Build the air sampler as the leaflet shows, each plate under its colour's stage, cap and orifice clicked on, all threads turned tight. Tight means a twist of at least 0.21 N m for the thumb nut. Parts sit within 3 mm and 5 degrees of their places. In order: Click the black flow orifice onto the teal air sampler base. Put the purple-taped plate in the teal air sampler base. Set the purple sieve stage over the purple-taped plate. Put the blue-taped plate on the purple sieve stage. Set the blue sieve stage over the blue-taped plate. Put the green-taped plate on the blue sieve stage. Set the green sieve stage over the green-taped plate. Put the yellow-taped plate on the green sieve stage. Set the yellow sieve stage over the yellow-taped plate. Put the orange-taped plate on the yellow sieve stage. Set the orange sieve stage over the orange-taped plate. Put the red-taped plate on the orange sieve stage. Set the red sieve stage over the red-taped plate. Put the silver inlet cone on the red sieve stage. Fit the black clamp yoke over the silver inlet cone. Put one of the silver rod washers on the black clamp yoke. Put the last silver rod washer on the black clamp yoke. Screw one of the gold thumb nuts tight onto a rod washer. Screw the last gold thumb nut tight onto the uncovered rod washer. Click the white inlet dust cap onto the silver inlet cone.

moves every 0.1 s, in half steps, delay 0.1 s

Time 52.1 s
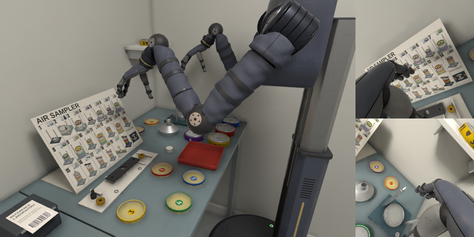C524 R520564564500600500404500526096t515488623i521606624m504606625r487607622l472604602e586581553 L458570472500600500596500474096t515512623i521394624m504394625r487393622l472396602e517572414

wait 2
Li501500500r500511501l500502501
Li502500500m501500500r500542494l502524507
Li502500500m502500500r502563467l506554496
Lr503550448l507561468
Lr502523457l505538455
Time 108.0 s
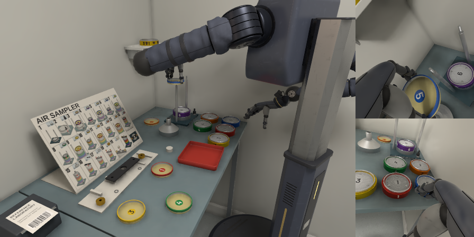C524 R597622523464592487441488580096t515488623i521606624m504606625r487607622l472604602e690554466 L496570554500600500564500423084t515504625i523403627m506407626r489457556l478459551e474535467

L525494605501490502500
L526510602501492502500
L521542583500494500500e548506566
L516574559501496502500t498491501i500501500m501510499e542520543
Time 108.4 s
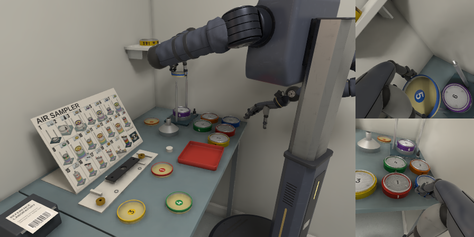C524 R597622523464592487441488580096t515488623i521606624m504606625r487607622l472604602e690554466 L502570576500600500569500428084t515504625i523403627m506407626r489457556l478459551e485535487

L507596531503496500500e531536516
L502608509e522546495
L497614497e518550488
L500612497t500489501i500501500e521548491
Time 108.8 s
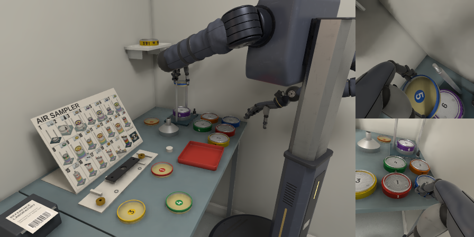C524 R597622523464592487441488580096t515488623i521606624m504606625r487607622l472604602e690554466 L503591582500600500571500429084t513504625i523404627m507407625r489457556l478459551e491544488

L500606500e525544493
L500600500e527538496
L500580497
L500554497
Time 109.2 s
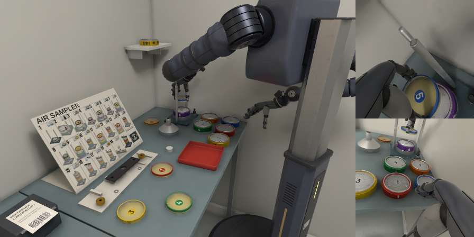C524 R597622523464592487441488580096t515488623i521606624m504606625r487607622l472604602e690554466 L503614582500600500571500429083t514504624i523405627m507407625r489457556l478459551e496552488

L499526498
Lt501489502m499510499
L500500500
hold
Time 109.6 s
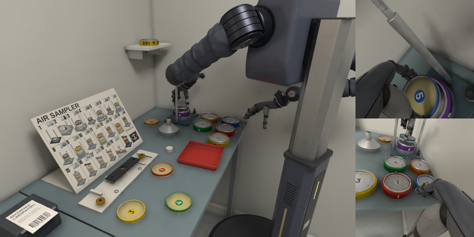C524 R597622523464592487441488580096t515488623i521606624m504606625r487607622l472604602e690554466 L503619582500600500571500429083t514504625i523405627m506407625r489457556l478459551e498553487

L500500500t500490502m500508500
L502508499t500492501m500507500
L503516497501500502500t500493501i500499500
L504518499t499494501
